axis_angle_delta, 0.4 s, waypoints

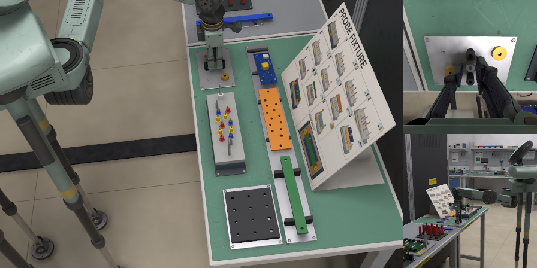R 670 17 838, 0 0 -100, -37 -93 0, 24. Camera 201 -952 1918, 23 55 -81, 89 -45 -6

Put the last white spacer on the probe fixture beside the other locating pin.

position: 0.0 0.0 -0.5; rotation: 0.02 -0.91 -0.42 0.1; gripper: 0.0
